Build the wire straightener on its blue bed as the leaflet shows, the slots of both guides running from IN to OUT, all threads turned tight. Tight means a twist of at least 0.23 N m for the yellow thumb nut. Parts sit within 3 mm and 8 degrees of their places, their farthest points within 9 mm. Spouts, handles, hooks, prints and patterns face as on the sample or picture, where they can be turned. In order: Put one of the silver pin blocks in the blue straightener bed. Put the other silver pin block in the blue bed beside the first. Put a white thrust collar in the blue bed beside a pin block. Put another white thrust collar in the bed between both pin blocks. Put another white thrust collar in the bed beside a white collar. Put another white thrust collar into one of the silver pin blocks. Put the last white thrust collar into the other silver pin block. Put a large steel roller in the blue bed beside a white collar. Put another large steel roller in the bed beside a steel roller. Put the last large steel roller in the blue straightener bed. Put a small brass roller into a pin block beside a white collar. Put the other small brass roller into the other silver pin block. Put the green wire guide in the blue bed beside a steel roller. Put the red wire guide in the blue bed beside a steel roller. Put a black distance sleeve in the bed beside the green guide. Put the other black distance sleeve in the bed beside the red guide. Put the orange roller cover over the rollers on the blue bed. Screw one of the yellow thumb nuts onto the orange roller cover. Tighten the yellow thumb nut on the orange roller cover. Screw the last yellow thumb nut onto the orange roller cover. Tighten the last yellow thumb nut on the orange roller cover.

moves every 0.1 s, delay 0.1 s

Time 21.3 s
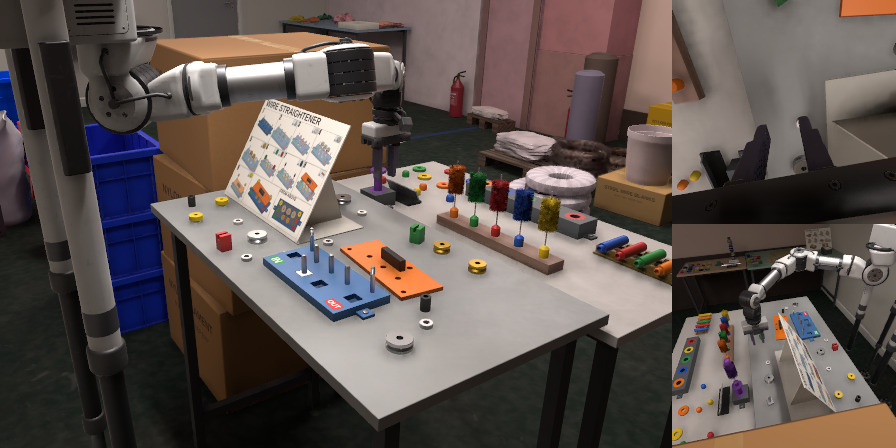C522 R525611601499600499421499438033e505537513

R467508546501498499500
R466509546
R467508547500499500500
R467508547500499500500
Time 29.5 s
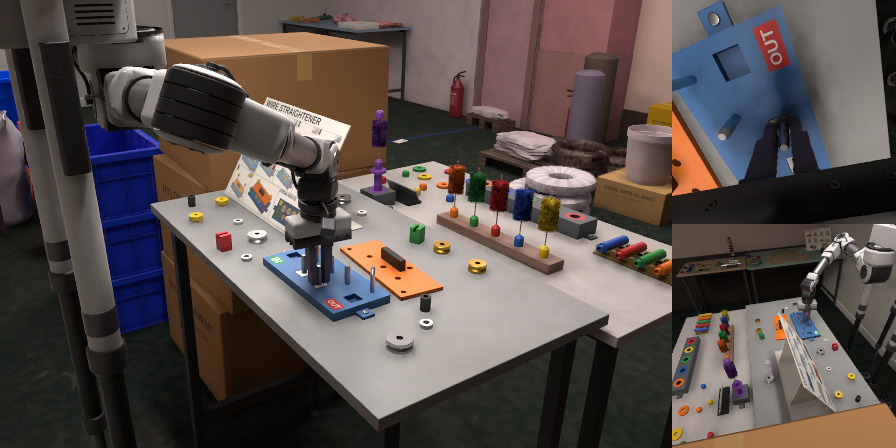C522 R493630504500600500410500455018e461534426

hold
R500495500
R500485500
R499474503
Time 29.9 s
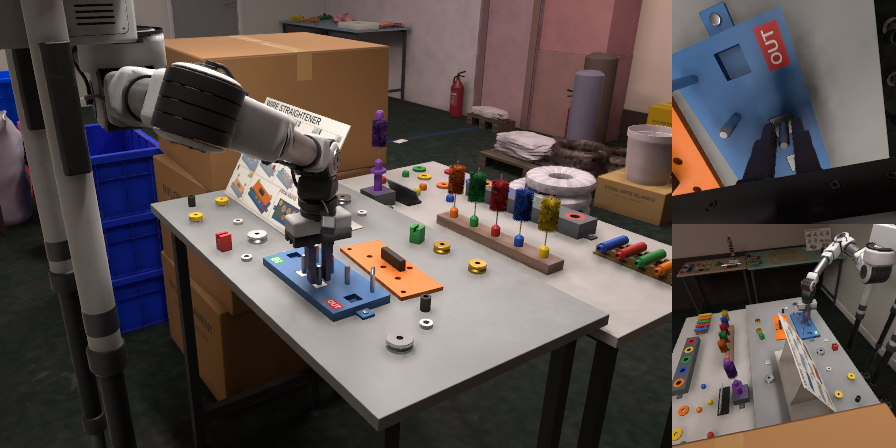C522 R493628504500600500410500455018e461532426

R497465508500498500500
R492468519500495500500
R486480532500490500500
R481493543500487500521
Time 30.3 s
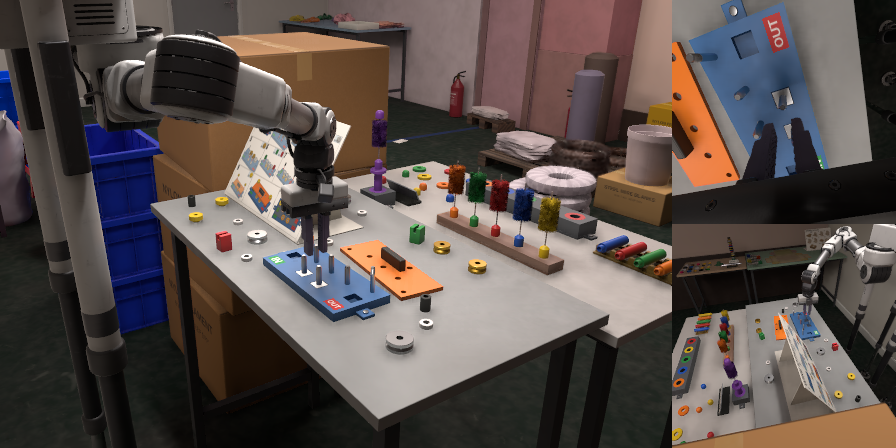C522 R490615512500600500414500449018e464526430

R480500547500487500500
R479503549500486500500
R479503549500486501500
R479504549500486501500
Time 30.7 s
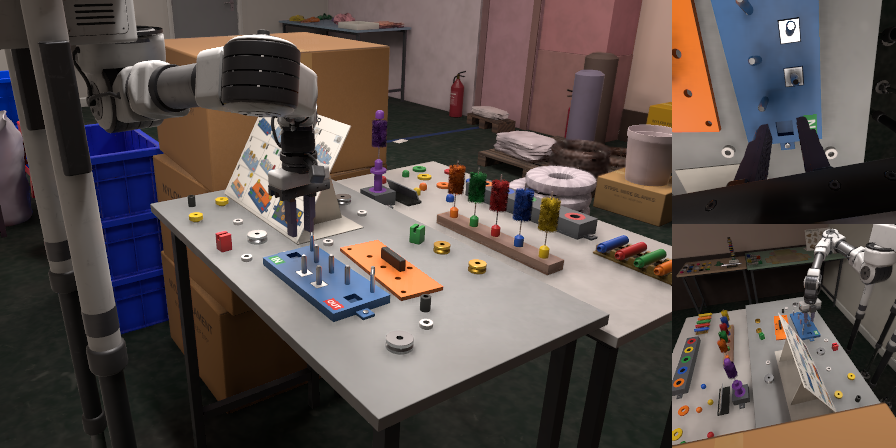C522 R481616532500600500426500433039e483528446

R479504548500486500500
R476503547501486500500e533514555
R473503545501486500500
R470503543500486500500
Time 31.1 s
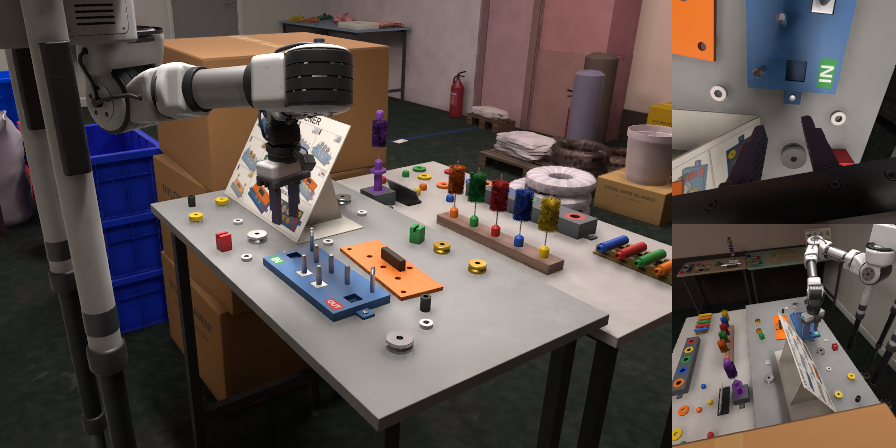C522 R471618552500600500442500419039e498533468

R467504542500486500500
R466504541501486500500
R466503540501486500500
R466503540500487500500
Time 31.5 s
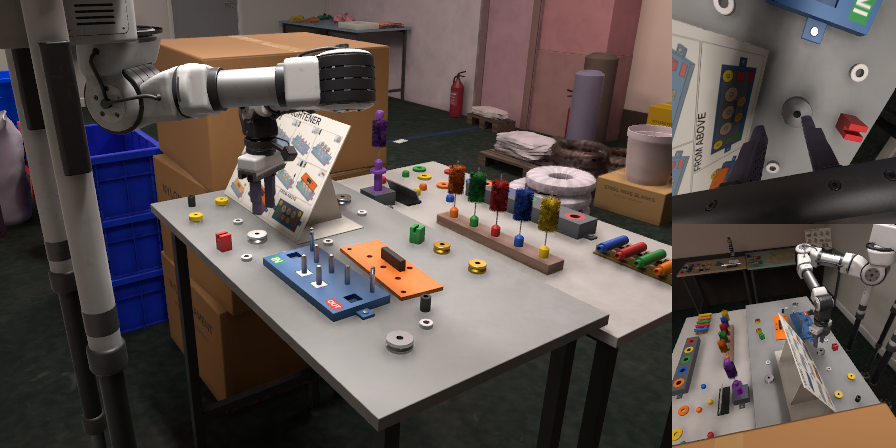C522 R457619570500600500460500408039e505537495

R466504540500487500500
R470510536501487500500
R475518530501489501500
R483522520500493501500
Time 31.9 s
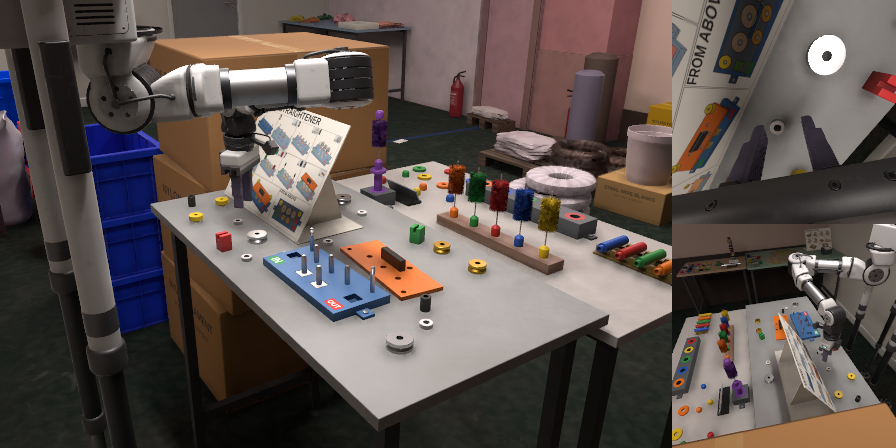C522 R445624585500600500477500403039e504542519

R491521510
R498514503
R500506501
hold
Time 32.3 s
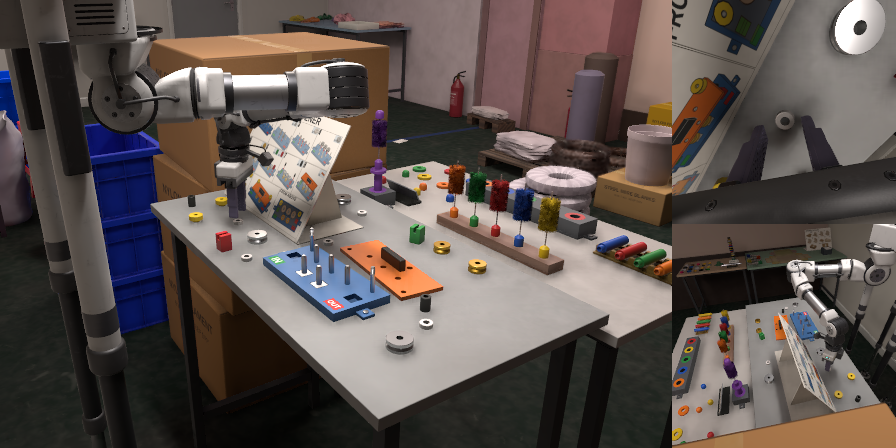C522 R442630588500600500479500402039e504546524

hold
R500505499
R501510498
R501512499
R500511500500500499490
